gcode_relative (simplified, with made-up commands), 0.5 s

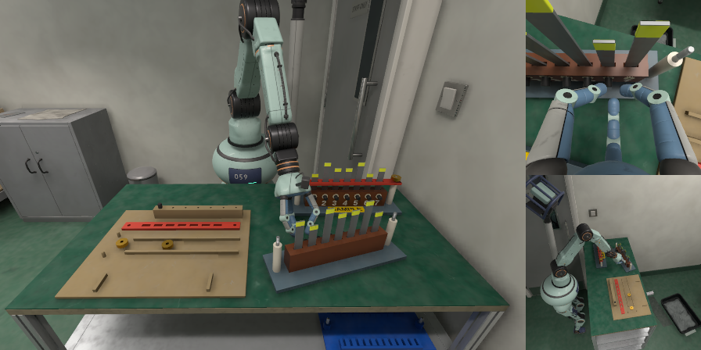R 557 168 75, 56 17 -81, -14 -95 -29, 18, tips 0 -20 147, 15 11 146, -11 7 143. Base. Camera 1039 66 493, -88 1 -47, 1 100 0

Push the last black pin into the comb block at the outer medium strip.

G91 G1 X-31.8 Y-86.5 Z9.8 A-4.9 B17.4 C-0.9 S22.7
M100 (index) 1.6 -0.1 1.0
M100 (middle) -3.9 1.6 2.7
